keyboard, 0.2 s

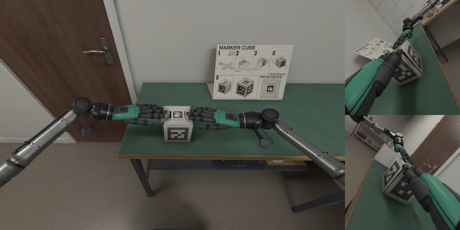R 137 412 334, -54 83 14, -81 -56 19, 30, tips 55 104 74, 27 143 97, 4 154 102, -18 145 97, -40 123 85. L -113 395 336, 43 90 9, -88 44 -19, 29, tips 56 -104 74, 27 -143 98, 4 -153 102, -18 -145 97, -40 -123 85. Base. Head 0 34. Camera 1259, 0 69 72, 100 0 0

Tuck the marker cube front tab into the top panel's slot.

R> x15 L> d1 r1 x1
